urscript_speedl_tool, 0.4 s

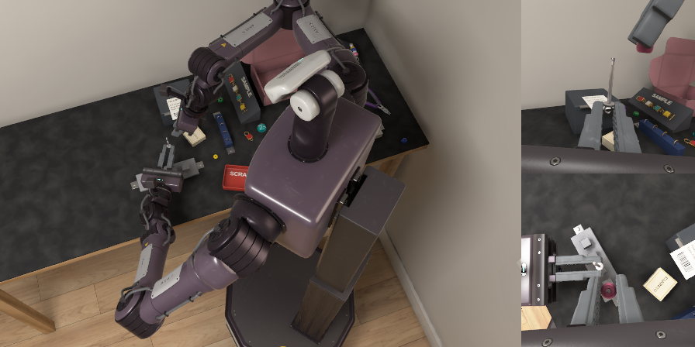R -210 1295 782, -44 90 1, 9 3 100, 17. L -243 1379 761, 12 -4 99, 99 0 -12, 11. Base. Camera 1521, 2 90 45, 100 -2 0

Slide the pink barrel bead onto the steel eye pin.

speedl(in_tool([0.033, -0.042, 0.016, -0.03, 0.00, 0.05]), a=5) # right
rq_move(224) # right
speedl(in_tool([0.000, 0.000, -0.001, 0.00, 0.00, 0.00]), a=5) # left
rq_move(255) # left
set_base([0.000, 0.000, 0.000])
